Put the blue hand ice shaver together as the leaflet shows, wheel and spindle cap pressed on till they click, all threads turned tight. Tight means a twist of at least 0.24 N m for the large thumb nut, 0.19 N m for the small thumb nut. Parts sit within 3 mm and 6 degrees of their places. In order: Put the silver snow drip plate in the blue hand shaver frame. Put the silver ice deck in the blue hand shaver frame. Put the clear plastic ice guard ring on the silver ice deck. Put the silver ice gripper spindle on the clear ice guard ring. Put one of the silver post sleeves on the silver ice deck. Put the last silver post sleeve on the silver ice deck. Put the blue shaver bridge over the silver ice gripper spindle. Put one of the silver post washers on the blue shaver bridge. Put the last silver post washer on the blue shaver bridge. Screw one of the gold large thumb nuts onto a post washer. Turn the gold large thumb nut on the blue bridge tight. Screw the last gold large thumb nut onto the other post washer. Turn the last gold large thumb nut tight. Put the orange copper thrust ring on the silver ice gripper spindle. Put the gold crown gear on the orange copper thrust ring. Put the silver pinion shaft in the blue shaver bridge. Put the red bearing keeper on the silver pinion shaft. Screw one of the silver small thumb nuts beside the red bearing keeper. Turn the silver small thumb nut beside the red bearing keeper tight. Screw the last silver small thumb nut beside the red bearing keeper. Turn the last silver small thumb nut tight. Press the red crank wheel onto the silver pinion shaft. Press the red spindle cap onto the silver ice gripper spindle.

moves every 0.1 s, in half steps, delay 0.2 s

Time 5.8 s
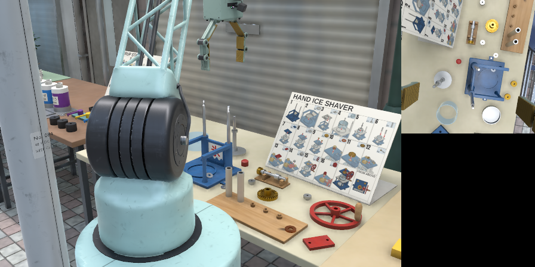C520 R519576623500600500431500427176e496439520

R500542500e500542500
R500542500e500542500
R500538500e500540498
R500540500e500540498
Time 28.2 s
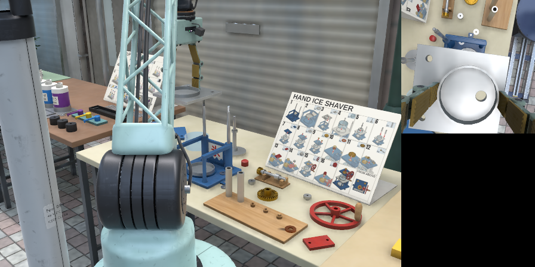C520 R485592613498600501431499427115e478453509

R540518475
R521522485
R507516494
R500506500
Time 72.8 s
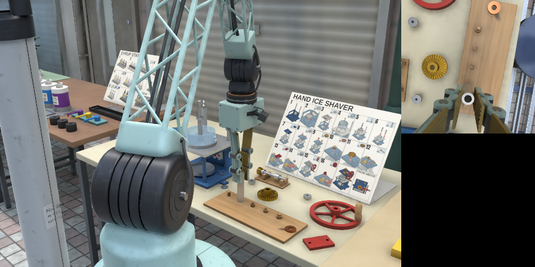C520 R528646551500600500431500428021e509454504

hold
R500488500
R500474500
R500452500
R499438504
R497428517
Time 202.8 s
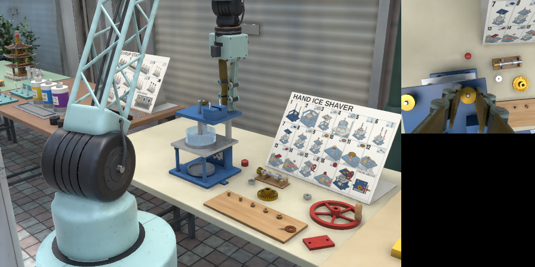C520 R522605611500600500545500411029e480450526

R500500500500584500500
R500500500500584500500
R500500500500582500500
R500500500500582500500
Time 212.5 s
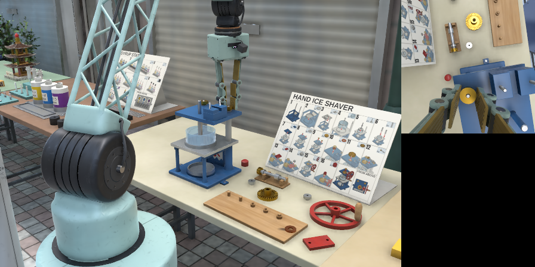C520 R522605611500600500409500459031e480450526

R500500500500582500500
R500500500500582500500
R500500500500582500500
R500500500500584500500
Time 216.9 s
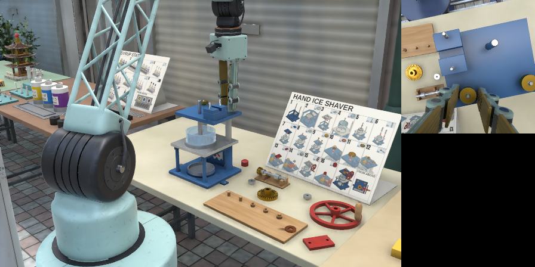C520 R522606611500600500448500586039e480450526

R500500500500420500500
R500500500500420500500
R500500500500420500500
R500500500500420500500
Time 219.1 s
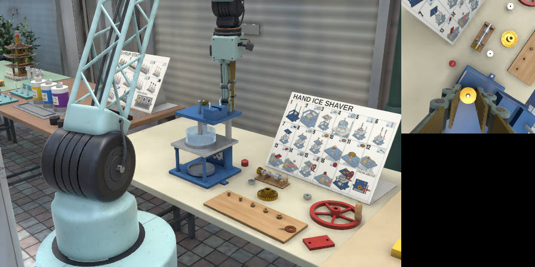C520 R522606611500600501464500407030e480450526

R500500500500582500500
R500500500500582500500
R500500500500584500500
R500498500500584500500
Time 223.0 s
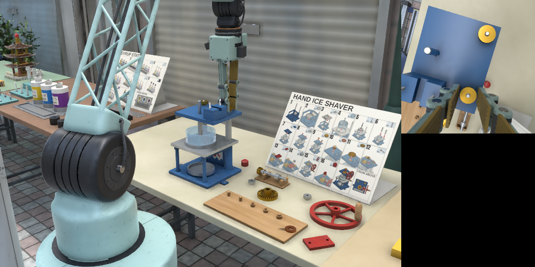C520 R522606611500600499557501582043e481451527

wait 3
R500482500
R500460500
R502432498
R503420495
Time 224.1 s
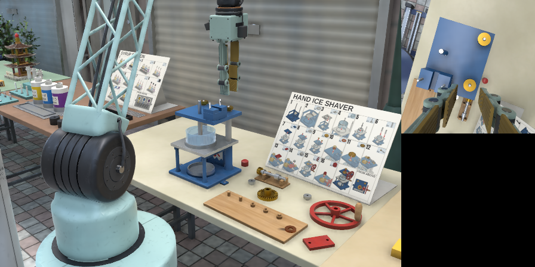C520 R523588609500600500557500583045e477445518

R533542415507490513500
R536558407510486518500
R536566400511484522500
R538568400511482522500
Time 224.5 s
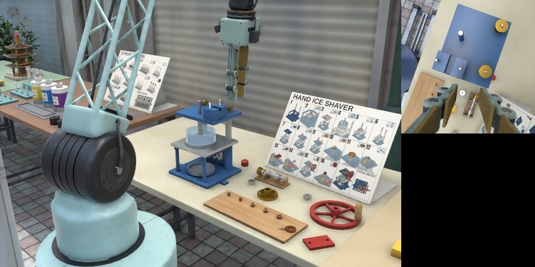C520 R529593594493600504552500585045e480442510

R538568400509482523500
R536570400509482525500
R536570400507482525500
R538570400507480525500
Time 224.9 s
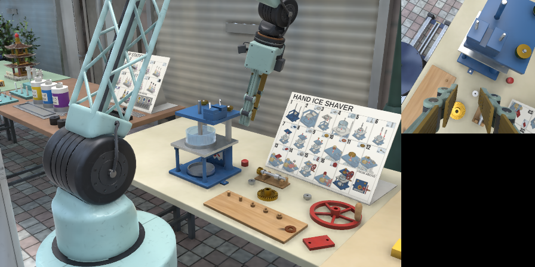C520 R537607573475596512540499591045e495444503

R536568400505480525500
R536570400503480526500
R536570400503480524500
R538572400503480524500
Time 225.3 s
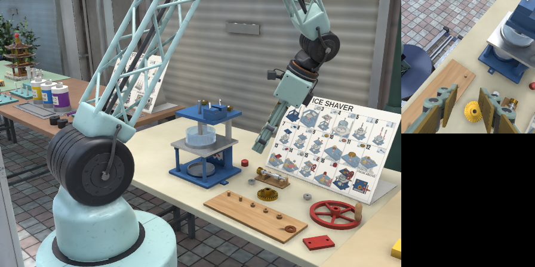C520 R546624549453587514526499597045e524457499

R536570398501480524500
R536570400499480525500
R535568405498482519500
R534564409497486515500
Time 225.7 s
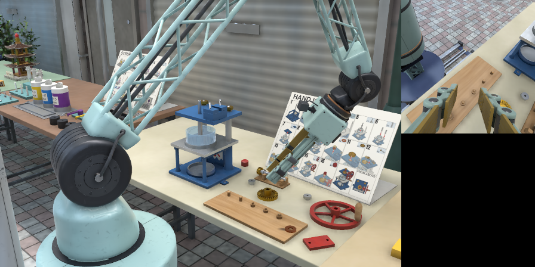C520 R552637530438578511515498599045e543469495

R527552423496490509500
R524544440496494503500
R514528460
R512518477
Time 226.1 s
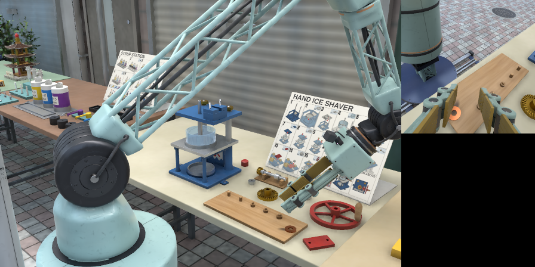C520 R559650511429570506507498600045e564488488

R504508491
hold
hold
hold
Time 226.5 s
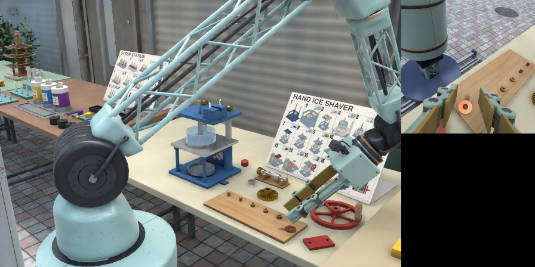C520 R561652508429570505507499600045e566490486

R500518500
R500536500
R498544502
R498538500
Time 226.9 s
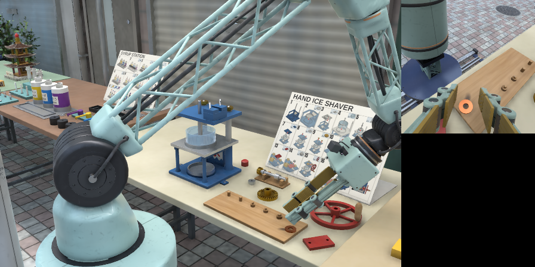C520 R561655508430571504506500600045e566490487

R498528500
R500520500
R500508500500500498500
hold
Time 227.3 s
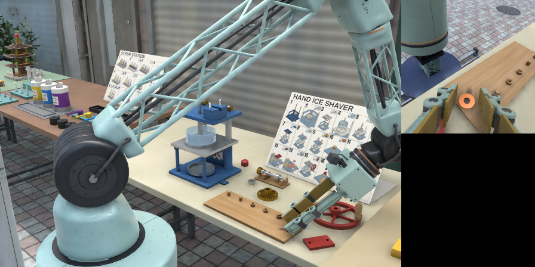C520 R560662508429570504506500600045e570496489

R500504500500500498490
R500504500500500498490
R500504500500500498490
R500504500500500500490
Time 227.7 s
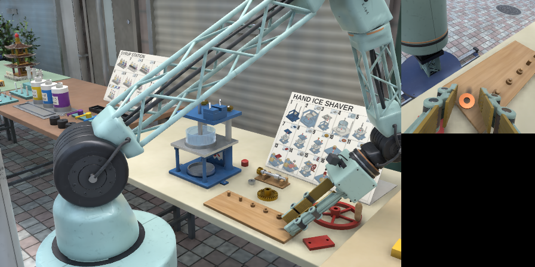C520 R560662508429571504506500600039e570497489

hold
hold
hold
R500504500500500498492
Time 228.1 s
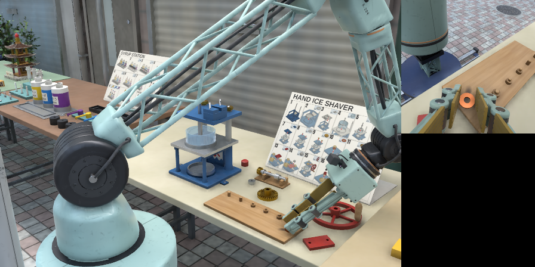C520 R561662508429570504506500600030e571497489

hold
hold
R500492500500500500504
R500478500
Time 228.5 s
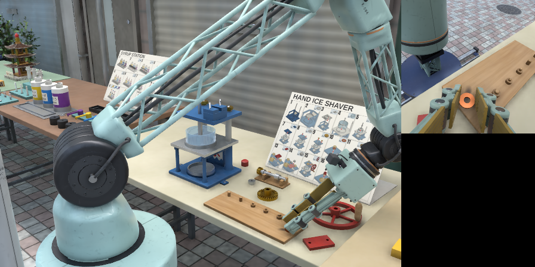C520 R561662508429571504506500600029e570497489

R496458503
R492444510
R481436528498502500500
R469432547498506502500
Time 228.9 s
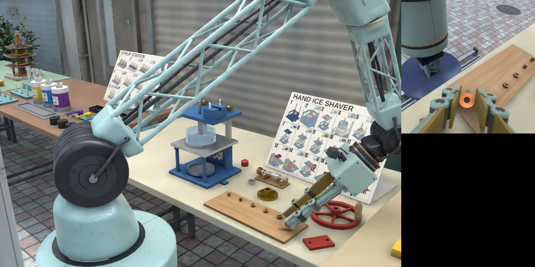C520 R560656509430571504506500600029e568493488

R457430566500510502500
R451430578503514504500
R448428582503518504500
R446428583503522504500
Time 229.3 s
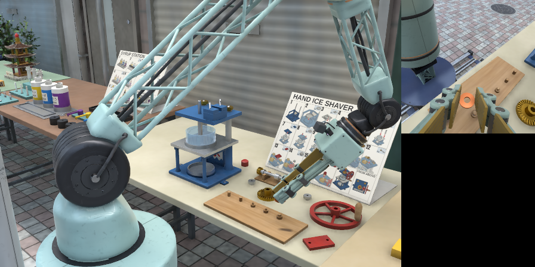C520 R553642520431572507511501599029e557481491

R445428581503524504500
R448428582503524505500
R448428582505522505500
R448428582505522505500
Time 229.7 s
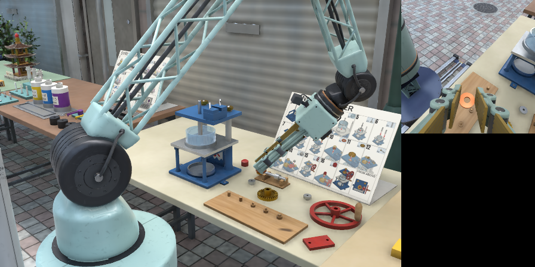C520 R541627537433573516525502597029e541468495

R448426582505524503500
R448426582505524503500
R446426583505524503500
R448428582503524504500
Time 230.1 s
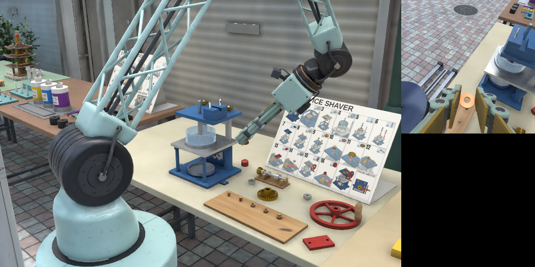C520 R530611555436572526539501592029e526457496

R448428582503522504500
R448430582505522503500
R449436580507522503500
R452448575505520503500
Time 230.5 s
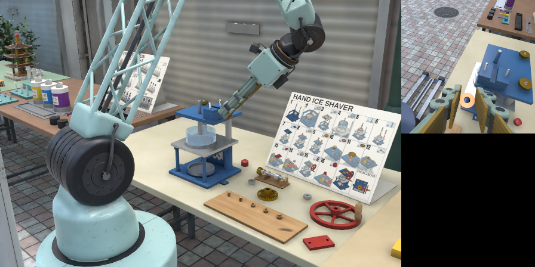C520 R518596572441573536553502585029e508447496

R454466573505516503500
R454484573505514503500
R451498578504514501500
R448506582504512501500
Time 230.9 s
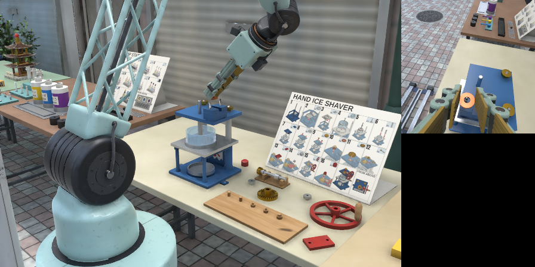C520 R508586588446572543563501578029e495441495

R454508573
R465508558504506501500
R475504538
R485504524
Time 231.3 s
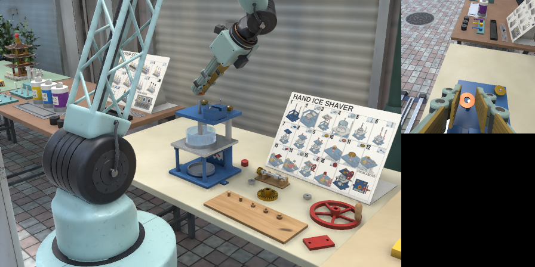C520 R498587604448572546567501574029e489441502

R494502511
hold
R502500500500500500500
hold
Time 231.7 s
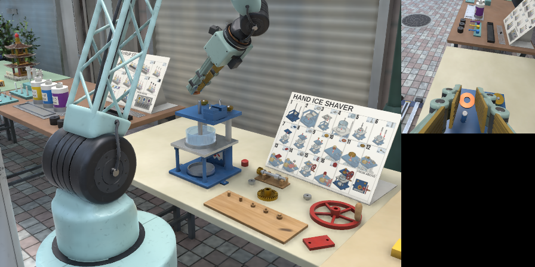C520 R495588608449571548569500573029e487442504

R500500500
R502502500
R508510490
R515520483
R515524485
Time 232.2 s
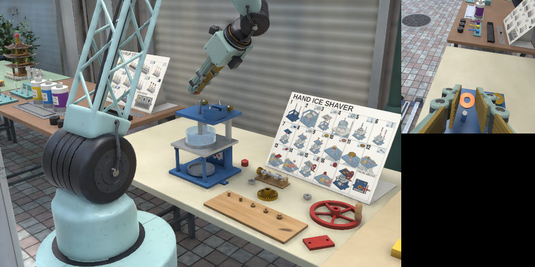C520 R495588608449571548569500573029e488442504

R511522492
hold
R500504498
hold
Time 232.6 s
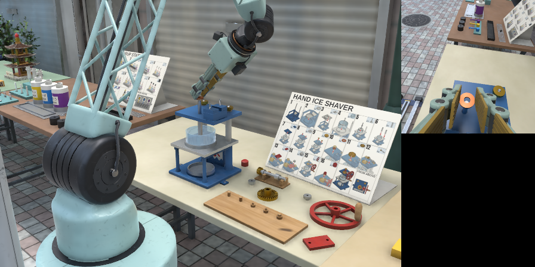C520 R498592605448570549569500573029e491443505

hold
hold
R500502500
R500504500
R500508502
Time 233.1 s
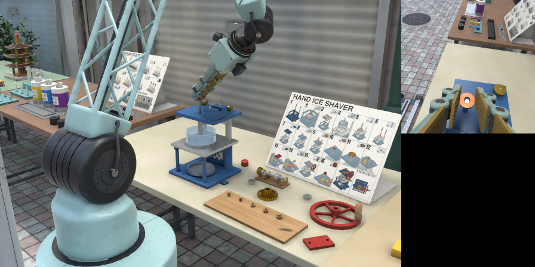C520 R498593605449571548569500573029e491443505

R502508500
R502510500
R500508500
R500510500
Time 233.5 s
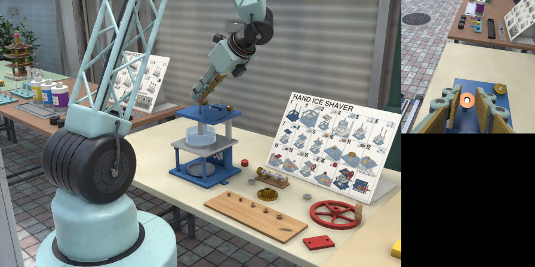C520 R498594605449571548569500573029e492444506

R500508500
R500504500
hold
hold
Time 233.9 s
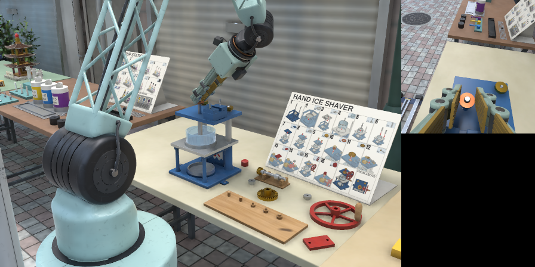C520 R498596605449571548569500573029e493445507

R500514500
R500528500
R500538500
R500538500
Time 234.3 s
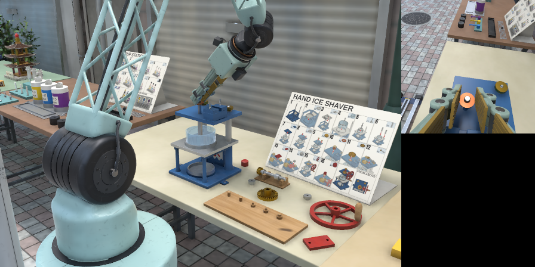C520 R498597605449571548569500573029e493445508

R500530500
R500520500
hold
hold
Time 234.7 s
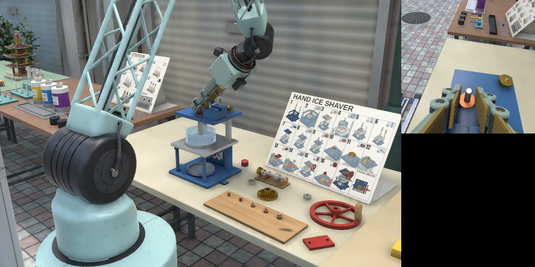C520 R498605605448570548569500573029e497449512

hold
R500502500500500500515
hold
hold
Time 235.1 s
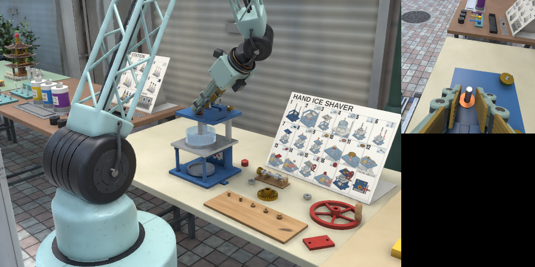C520 R498606605449571548569500573029e497449513

hold
hold
hold
R500486500
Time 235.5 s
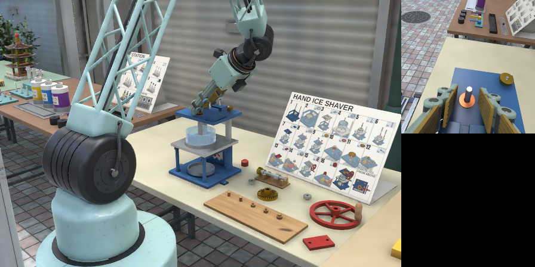C520 R498606605449571548569500573044e497449513

R500466500
R500438500
R502422500500500500504
R507424492
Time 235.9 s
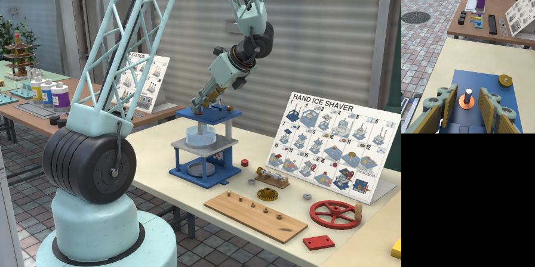C520 R498602605449571548569500573045e496447511

R516436487500496500500
R526452480498492500500
R537462472498486498500
R548476463495476495500
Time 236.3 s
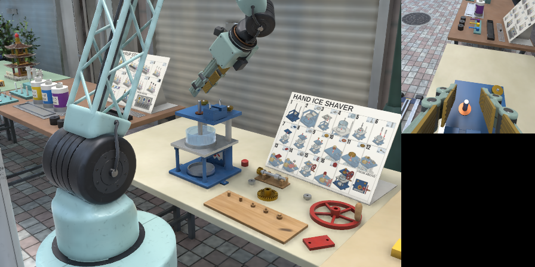C520 R499587604449571548568500573049e489441502

R556484454492466491500
R558496453490460490500
R554508454491456488500
R549524461491454486500
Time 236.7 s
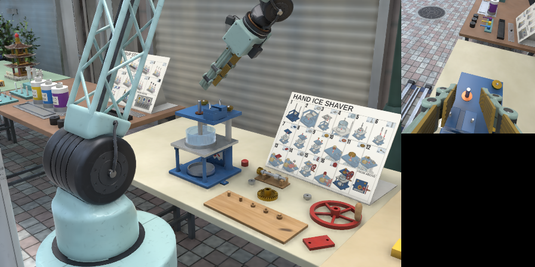C520 R509581596446575538556499583049e492441499

R546538464492452483500
R540558467492446481500
R538574466493438477500
R540590469496432472500
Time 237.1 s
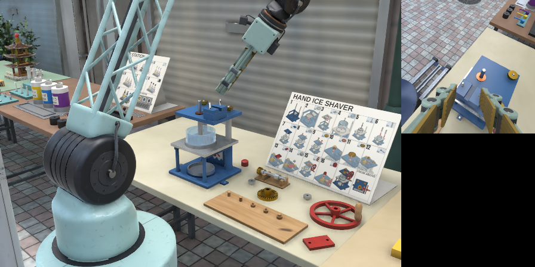C520 R520584587445582516527499596049e498446505

R542596467500426469500
R544598464506424468500
R542596465510424469500
R542594465512426471500
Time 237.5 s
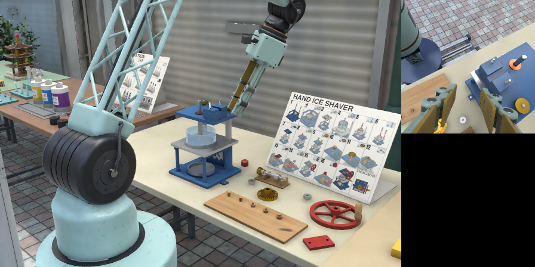C520 R528602580458591492479499598049e502453516

R542596467517426472500
R544598466521424473500
R544596464523426475500
R542596465523434481500
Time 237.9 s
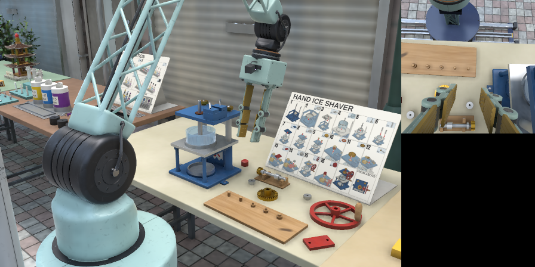C520 R537622573481597485432498573049e502455521

R540592465519446486500
R537580470514464489500
R528564476509480492500
R519542484503490495500
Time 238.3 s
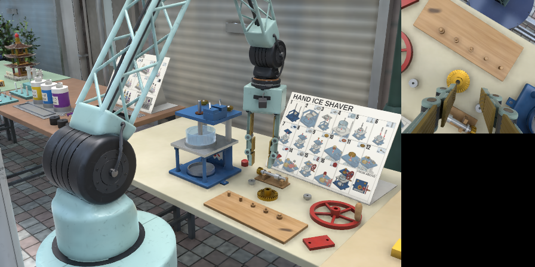C520 R547642566497600496406498533049e507458522

R510528490
R503512495
hold
hold
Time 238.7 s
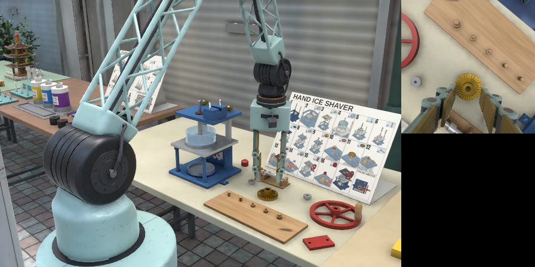C520 R551652562499600500403499523049e514463523

R500514500
R500530498
R500544498
R498542498
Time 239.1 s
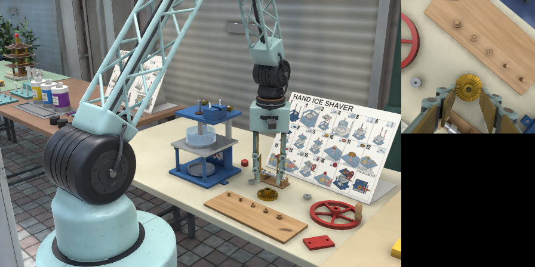C520 R551654562500600500403500523049e515464524

R498532500502500500500
R500520500
R500508500
hold
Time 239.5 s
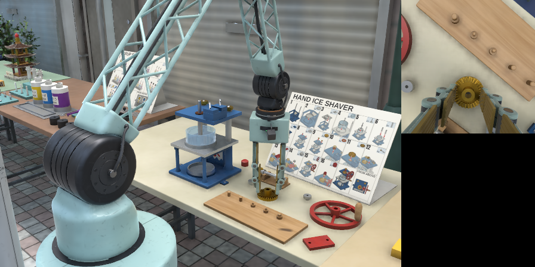C520 R551662562500600499403500523049e519469528

R500502500500500500490
R500502500500500500460
R500504500500500500460
R498502498500500500466
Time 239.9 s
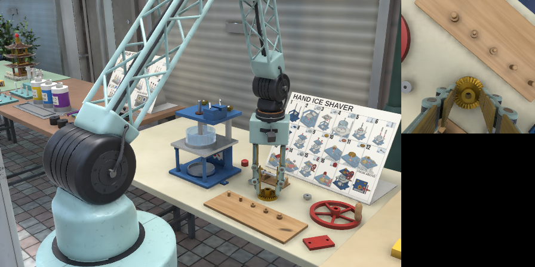C520 R551663562500600500403500523047e519469529

R500502500
hold
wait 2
R500490500
R500474500
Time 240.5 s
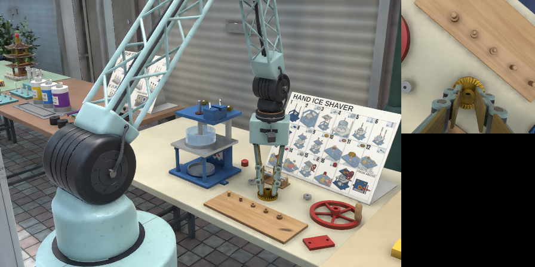C520 R551663562500600500403500523025e519470529

R496448503
R491424506500498500500
R479406517500490500500
R467394527498482500500
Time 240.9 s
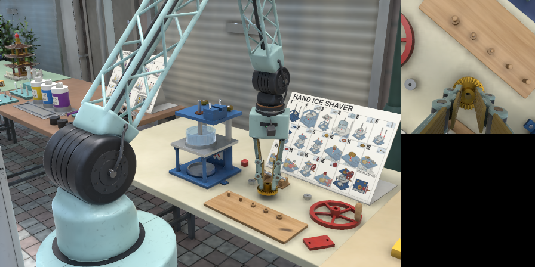C520 R550656562500600500403500523025e516466526

R460390535498472500500
R458388535498466502500
R456390536500462502500
R457390538500462502500
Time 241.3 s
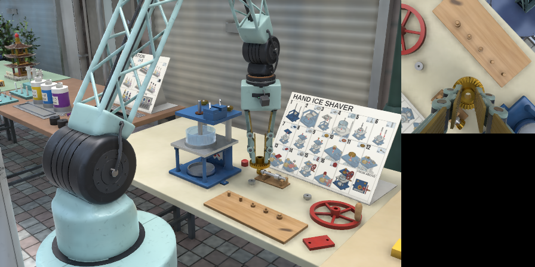C520 R543634568501600500400501507025e501453518

R457390538500462502500
R457390538501462504500
R456390536501462504500
R458394535500462502500
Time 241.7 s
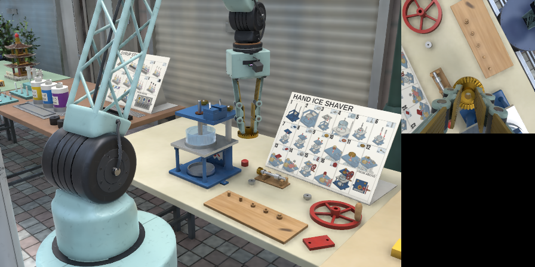C520 R534610575501600500402501479025e486443509

R460408535500466502500
R462426534500472502500
R460450535498476502500
R453470540500478502500
